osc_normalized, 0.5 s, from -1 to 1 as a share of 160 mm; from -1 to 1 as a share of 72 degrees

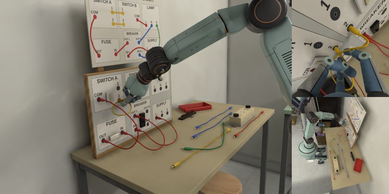R 598 178 214, 76 -3 -64, -64 -9 -76, 26, tips 0 28 101, 15 9 146, -15 9 146. Base. Camera -84 804 425, 65 -73 -21, -75 -66 -6

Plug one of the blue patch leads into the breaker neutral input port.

[-0.100, 0.000, 0.026, 0.000, 0.000, 0.000, 0.63, 0.000, 0.000, 0.000, 0.000, 0.000, 0.000, 0.000, 0.000, 0.000, 0.000, 0.000, 0.000]
